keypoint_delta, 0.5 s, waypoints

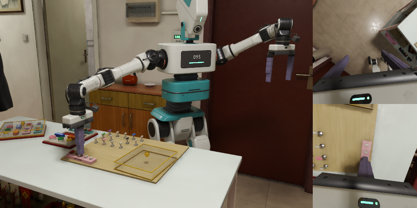R -317 491 1106, 0 100 0, -49 0 -87, 0. L 605 225 1389, 0 100 0, -90 0 -44, 128. Base. Camera 538, 0 25 97, 100 0 0

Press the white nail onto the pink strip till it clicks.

R500524500502501504498500496 L500500499 B499500500
